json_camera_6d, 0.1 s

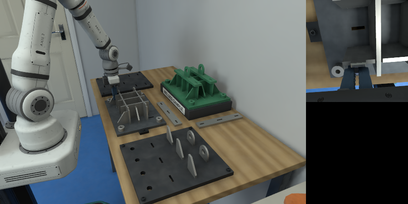R -191 -26 1073, 4 88 48, 35 44 -83, 6. Base. Camera 527, -3 -88 -48
{"arm": {"position": [-0.191, -0.026, 1.073], "rotation": [0.938, -0.196, 0.287, 0.345, 0.441, -0.828], "gripper": 0.006}, "base": [0.000, 0.000, 0.000]}

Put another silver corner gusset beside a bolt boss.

{"arm": {"position": [-0.190, -0.022, 1.076], "rotation": [0.938, -0.195, 0.287, 0.345, 0.441, -0.828], "gripper": 0.000}, "base": [0.000, 0.000, 0.000]}
